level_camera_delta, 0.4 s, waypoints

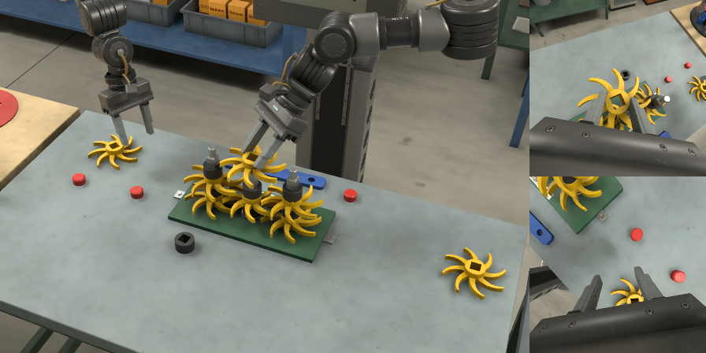R -289 979 1290, 18 96 -21, -77 0 -64, 57. L -14 864 1071, -54 78 -30, -48 0 88, 40. Base. Camera 1932, 1 65 76, 100 -1 0

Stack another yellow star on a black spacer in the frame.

R428531554509504507500 L497510552501491499490 B500500500
